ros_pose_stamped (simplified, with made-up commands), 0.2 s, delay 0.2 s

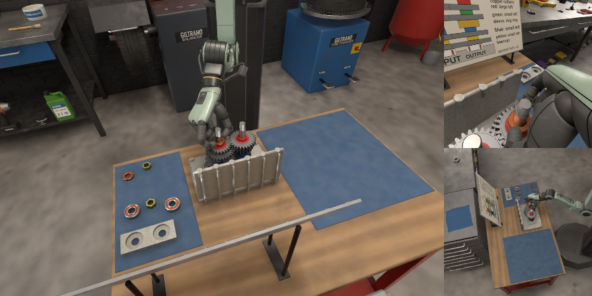R 554 77 141, 19 36 -91, 87 -50 -1, 18, tips 23 30 129, 23 81 130, 8 54 76, -13 52 68. Base. Camera 1082 241 666, -68 -20 -70, -23 97 -6
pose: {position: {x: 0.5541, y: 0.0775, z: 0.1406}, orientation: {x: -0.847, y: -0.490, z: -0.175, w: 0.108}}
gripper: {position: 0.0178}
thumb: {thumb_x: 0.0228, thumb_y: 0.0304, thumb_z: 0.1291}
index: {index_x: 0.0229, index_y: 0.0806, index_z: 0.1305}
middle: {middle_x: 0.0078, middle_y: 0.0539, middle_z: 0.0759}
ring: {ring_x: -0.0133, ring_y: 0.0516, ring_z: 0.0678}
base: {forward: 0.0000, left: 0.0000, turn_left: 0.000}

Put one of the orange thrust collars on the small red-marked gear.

pose: {position: {x: 0.5537, y: 0.0763, z: 0.1433}, orientation: {x: -0.847, y: -0.490, z: -0.175, w: 0.108}}
gripper: {position: 0.0233}
thumb: {thumb_x: 0.0227, thumb_y: 0.0253, thumb_z: 0.1296}
index: {index_x: 0.0223, index_y: 0.0849, index_z: 0.1306}
middle: {middle_x: 0.0078, middle_y: 0.0540, middle_z: 0.0758}
ring: {ring_x: -0.0133, ring_y: 0.0507, ring_z: 0.0683}
